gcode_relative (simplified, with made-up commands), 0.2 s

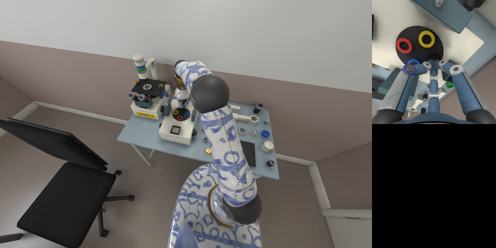R 529 285 136, 0 1 -100, 100 -6 0, 0, tips 0 -6 146, 5 3 146, -6 3 146. Base. Camera 10 164 715, 55 11 -83, 19 -98 0

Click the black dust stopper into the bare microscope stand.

G91 G1 X0.1 Y0.0 Z8.2 A0.0 B0.0 C0.0 S27.4
M100 (index) 0.4 0.1 1.4
M100 (middle) -1.1 0.0 0.4
